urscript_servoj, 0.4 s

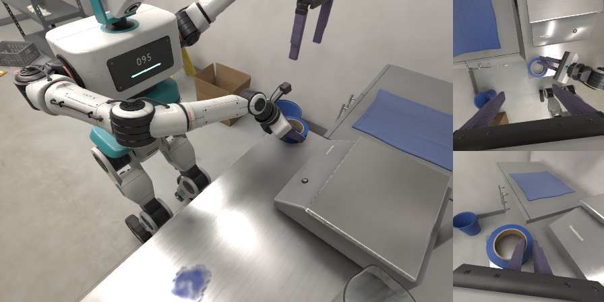R joints 93 -9 -102 67 -100 36 -155, 541 267 30, 35 62 -70, 87 -50 -1, 20. L joints 140 47 -115 75 -61 111 -154, 459 348 281, 0 0 -100, 0 -100 0, 128. Torso joints 292. Camera 760 -344 611, -45 51 -74, 75 66 0
servoj([1.6164, -0.1602, -1.7863, 1.1621, -1.7443, 0.6337, -2.7034]) # right
rq_move(214) # right
servoj([2.4417, 0.8122, -2.0121, 1.3047, -1.0702, 1.9355, -2.6873]) # left
rq_move(0) # left
set_torso([0.292])

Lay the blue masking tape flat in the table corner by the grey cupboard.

servoj([1.6054, -0.1591, -1.7966, 1.1642, -1.7599, 0.6221, -2.6921]) # right
rq_move(254) # right
